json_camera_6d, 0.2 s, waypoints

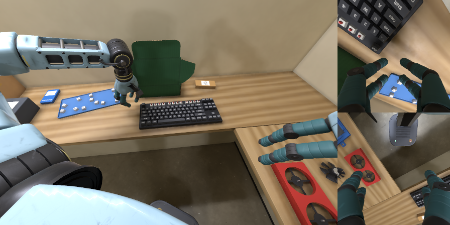R 234 87 213, 0 64 77, -91 -32 27, 112, tips 19 -66 131, 19 66 131, -19 66 131, -19 -66 131. L -172 -56 573, -11 53 84, -69 57 -45, 21, tips 19 19 131, 19 -19 131, -19 -19 131, -19 19 131. Base. Camera 1475, 0 -64 -77
{"right": {"position": [0.234, 0.087, 0.213], "rotation": [-0.417, 0.697, -0.584, -0.909, -0.321, 0.267], "gripper": 0.112, "thumb": [0.019, -0.066, 0.131], "index": [0.019, 0.066, 0.131], "middle": [-0.019, 0.066, 0.131], "ring": [-0.019, -0.066, 0.131]}, "left": {"position": [-0.172, -0.056, 0.573], "rotation": [0.716, 0.629, -0.303, -0.690, 0.569, -0.449], "gripper": 0.021, "thumb": [0.019, 0.019, 0.131], "index": [0.019, -0.019, 0.131], "middle": [-0.019, -0.019, 0.131], "ring": [-0.019, 0.019, 0.131]}, "base": [0.000, 0.000, 0.000]}

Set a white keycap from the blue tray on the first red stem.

{"right": {"position": [0.235, 0.087, 0.213], "rotation": [-0.417, 0.698, -0.582, -0.909, -0.320, 0.268], "gripper": 0.112, "thumb": [0.019, -0.066, 0.131], "index": [0.019, 0.066, 0.131], "middle": [-0.019, 0.066, 0.131], "ring": [-0.019, -0.066, 0.131]}, "left": {"position": [-0.252, -0.058, 0.577], "rotation": [0.939, 0.220, -0.265, -0.339, 0.727, -0.598], "gripper": 0.021, "thumb": [0.019, 0.019, 0.131], "index": [0.019, -0.019, 0.131], "middle": [-0.019, -0.019, 0.131], "ring": [-0.019, 0.019, 0.131]}, "base": [0.000, 0.000, 0.000]}
